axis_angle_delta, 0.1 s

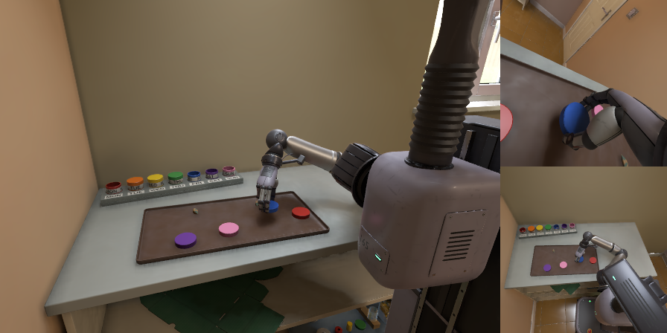R 229 -359 60, 0 0 -100, 55 84 0, 52, tips 13 7 104, 20 72 105, 5 71 105, -8 34 51. Base. Camera 410 374 461, -16 -92 -35, -99 17 0

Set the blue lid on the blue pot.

position: 2.1 -2.8 3.9; rotation: 0.01 0.00 -1.00 8.5; gripper: 3.7; thumb: 0.1 1.2 -0.1; index: -0.1 -0.6 0.0; middle: 0.0 -0.7 -0.1; ring: 0.0 0.0 -0.2
